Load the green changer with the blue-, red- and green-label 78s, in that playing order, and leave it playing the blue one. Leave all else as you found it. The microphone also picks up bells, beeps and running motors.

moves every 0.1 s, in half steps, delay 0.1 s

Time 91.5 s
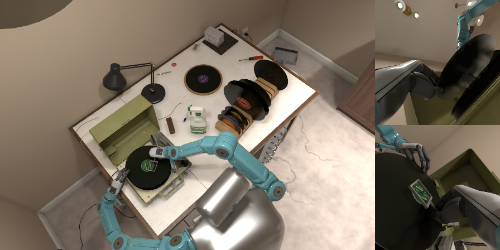C561 R441859404483595527406476523000t515542624i521552625m504550625e529775377 L403863384541519589480597489000t515461625i522445625m503447626e413851288

R476500496502520503500e485520495
R488500500501510502500e495514508
R496502501t501504499i500497499m500501500e500508512
Rt501500500i501500500m500503500e501504509
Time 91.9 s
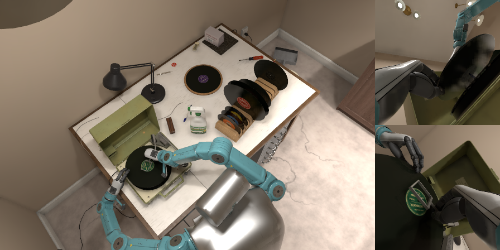C561 R436859404486594531411474538000t515542624i520551625m504550624e525780375 L403863384541519589480597489000t515461625i521445625m503447626e413851288

Rt500495501i500505501m500506501
Rt500492500i500508500m500509500
Rm500508501
Rt500494500i500505500
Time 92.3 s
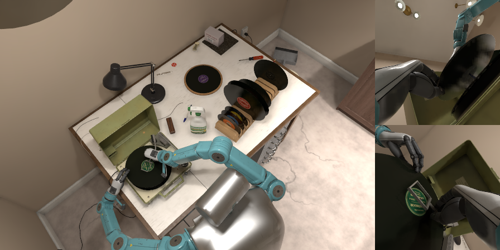C561 R436860404485594531411474538003t515537624i521555625m504555625e525780375 L403863384541519589480597489000t515461625i521445625m503447626e413851288

hold
hold
Rt501500500 Lt498479491m501509495
R499500498
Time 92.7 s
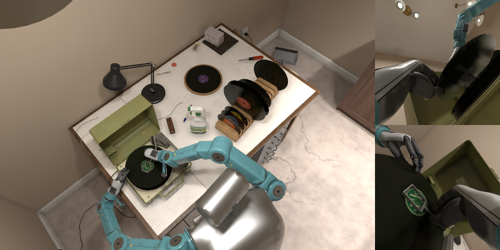C561 R436860404485594531411474538014t515532624i521560625m504561625e525780375 L403863384541519589480597489000t515461625i521445625m503447626e413851288

hold
Rt500501500
R500500500
hold
Rt500501500
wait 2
R500480500e510492508
R500458500e520484516 Lt498484494i499507497m501506497
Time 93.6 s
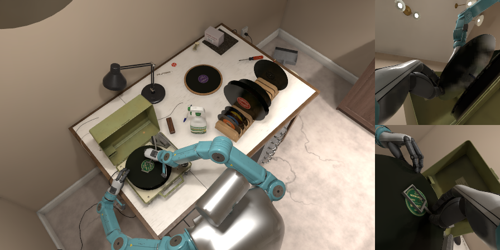C561 R436859404485594531411474538013t515533624i521560625m504561625e525780375 L403863384541519589480597489000t515462625i521445625m503447625e413851288

R504450499e522482519 L497500499t499495498i500502499m501502499
R510456501499502498500e528484525 Lt500501500i500499500m500499500
R533472503489506490500e537490543 Lt500501500i500499500m500499500
R555486504479508483500e551496560 L498500497t500501500i500498500m499498500
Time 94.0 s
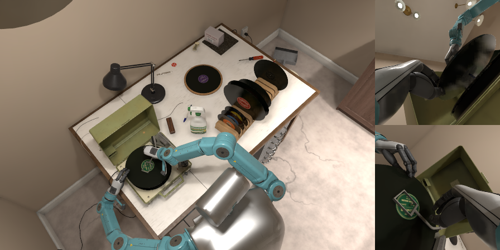C561 R438849404487595530411475539012t515533624i521560625m504561626e532776382 L403863384541519589480597489004t515464625i521444625m503446626e413851288

R573496505475508480500e556504568 L494500487t499501500i500497500m500498500
R580500505474510479500e559512569 L488500474t499503500i500496500m500496500
R582500504473510477500e560520566 L485500467t500503499i500497500
R580500505473510477500e557518554 L486498464t500502499i501500500m500498500
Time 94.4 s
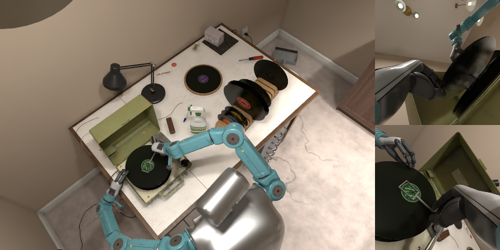C561 R454848404502599512412496548012t515533624i521560625m504561626e545778396 L401863380541519589479597489009t515466625i521441625m503443625e412850285

R581502507473510477500 L488494463t500506499i500495500m500493500
R583504506473510477500 L488484460t500510500i500490500m500488500
R583506503477510479500 L494460454t500514500i499484500m501484500
R585510502479510483500 L501440447t500517500i500482500m501482500
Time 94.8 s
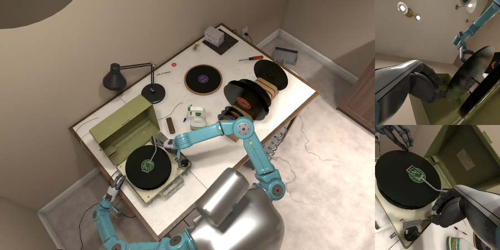C561 R470849404517598495416517552012t515533624i521560625m504561626e554779403 L398862373541519589479597489020t515471624i522436625m503437625e411848280

R590516496487506487500e564490518 L502430441t500515500i500484500m501484500
R587522491 L503428443i500490500
R554514491 L503426443
R519506497 L501432447
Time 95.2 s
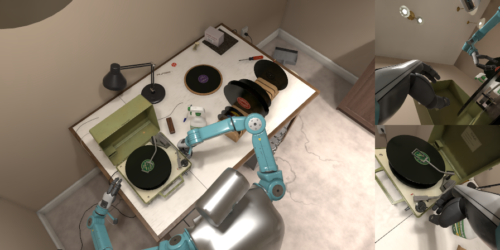C561 R489852403525596484421529553012t515533624i521560625m504561626e567778407 L398848361541519589479597489056t515488625i521417625m504417626e409838265

L500458467
hold
hold
hold
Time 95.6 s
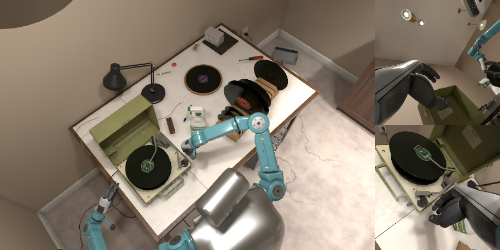C561 R492853403525596484421529553012t515533624i521560625m504561626e569778407 L399838354541519589479597489060t515490625i521416625m504416625e410830257

Ri500501500
Rt514506500i501513502m500505502
Rt538522491i503543498m499526506
Rt548539476i505568483m499561499
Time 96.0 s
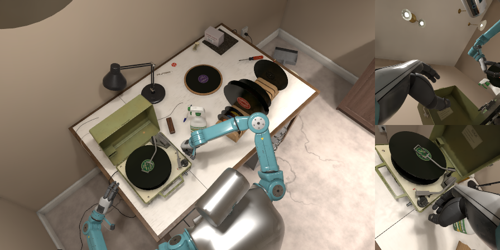C561 R492853403525596484421530553015t522535625i521567627m504563627e569778407 L399838354541519589479597489060t515490625i521416625m504416625e410830257

Rt537552461i504564474m500574485
Rt506554456i503541477m501563474
Rt495536468
Rt493515486i501507493m501513490
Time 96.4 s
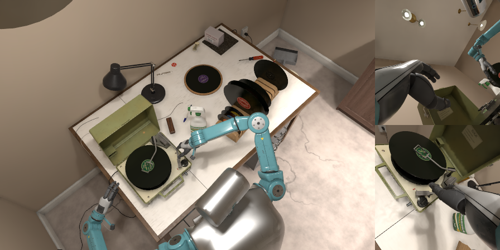C561 R492853403525596484421530553029t564598578i526639602m504646610e569778407 L399838354541519589479597489060t515490625i521416625m504416625e410831257

Rt497501500i501498501m500497503
Rt496492511i502489509m500449520
Rt487486517i502481515m501402499
Rt477481516i502478515m501403458
